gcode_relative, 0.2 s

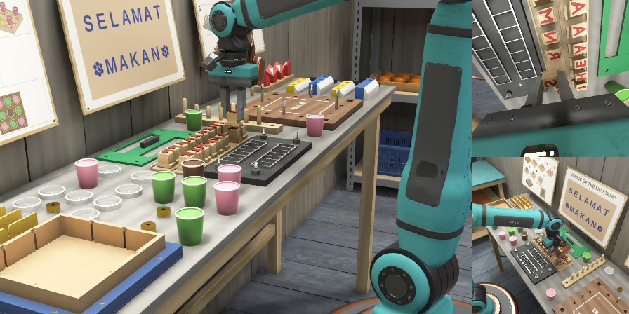R 521 -173 87, 1 0 -100, 100 -6 1, 27. Camera -34 1165 455, 36 -88 -31, -93 -38 -1

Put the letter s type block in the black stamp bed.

G91 G1 X-32.7 Y0.6 Z6.6 A0.0 B0.0 C0.0 S17.8
